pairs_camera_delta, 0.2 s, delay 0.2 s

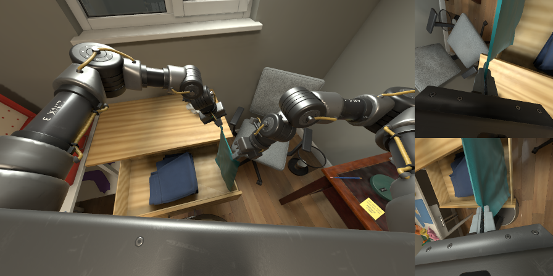R 116 74 560, -41 50 76, 88 1 47, 4. L 61 -75 687, 40 35 85, -89 37 26, 3. Base. Head 3 54. Camera 894, 0 -58 -81

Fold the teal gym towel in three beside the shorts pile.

R: position x=-39 y=+20 z=+12 rotation rx=-1.0 ry=+0.1 rz=-0.7 grip=+2 | L: position x=-40 y=+20 z=+13 rotation rx=+2.6 ry=-0.1 rz=-0.1 grip=-2 | base forward=+0 left=+0 turn_left=+0.0 | head pan=-0.1 tilt=+0.1
